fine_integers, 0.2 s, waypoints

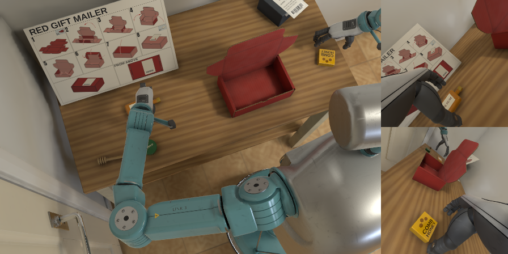R 451 -299 846, 1 2 -100, 53 85 2, 83, tips 15 -1 124, 21 97 126, 4 96 125. L 500 354 861, 4 -5 -100, -95 31 -5, 79, tips 15 0 124, 21 -94 126, 4 -94 125. Base. Camera 41 438 2139, 26 -13 -96, -42 -91 1
45097,-29881,84644,8674,30176,400,8283,1491,-106,12441,2066,9739,12587,411,9615,12534,49997,35394,86143,-18485,25366,-925,7939,1538,27,12416,2118,-9395,12561,408,-9430,12520,0,0,0

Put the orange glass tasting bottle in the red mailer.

45124,-29864,84645,8670,30178,402,8423,1501,-225,12421,2064,9670,12515,412,9685,12530,51939,38241,85393,-20497,23798,-351,7900,1533,32,12412,2122,-9373,12564,404,-9409,12519,2,-8,-4
